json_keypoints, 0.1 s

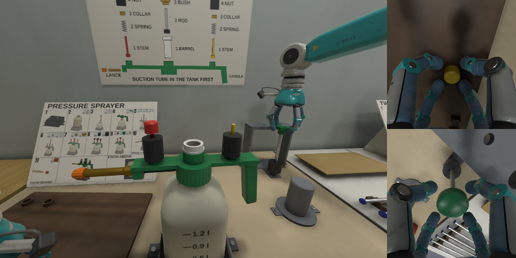R 597 -326 190, 0 0 -100, -3 -100 0, 51, tips 0 -33 123, 32 0 123, 0 32 123, -32 0 123. L 297 269 23, 0 0 -100, -69 -72 0, 34, tips 0 24 123, 24 0 123, 0 -24 123, -23 0 123. Base. Head -2 17. Camera 170 -4 321, 95 -4 -30, -4 -100 0
{"right": {"points": [597.6, -326.2, 310.2, 598.1, -290.6, 190.2, 596.1, -361.9, 190.2], "thumb": [0.0, -32.7, 123.3], "index": [32.2, 0.0, 123.4], "middle": [0.0, 32.1, 123.0], "ring": [-32.2, 0.0, 123.4]}, "left": {"points": [297.2, 269.0, 143.2, 277.8, 249.8, 23.3, 315.4, 288.7, 23.2], "thumb": [0.0, 23.9, 123.1], "index": [23.5, 0.0, 122.8], "middle": [0.0, -23.5, 122.8], "ring": [-23.0, 0.0, 122.8]}, "base": [0.0, 0.0, 0.000], "head": [-0.039, 0.300]}

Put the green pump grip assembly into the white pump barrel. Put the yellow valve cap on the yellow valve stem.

{"right": {"points": [597.6, -326.2, 310.6, 598.0, -293.7, 190.6, 596.2, -358.7, 190.6], "thumb": [0.0, -27.7, 123.3], "index": [27.1, 0.0, 123.4], "middle": [0.0, 28.1, 123.0], "ring": [-27.1, 0.0, 123.4]}, "left": {"points": [297.2, 269.0, 143.5, 279.5, 251.6, 23.5, 313.7, 287.0, 23.5], "thumb": [0.0, 19.9, 123.1], "index": [20.5, 0.0, 122.8], "middle": [0.0, -20.5, 122.8], "ring": [-20.1, 0.0, 122.8]}, "head": [-0.038, 0.300]}
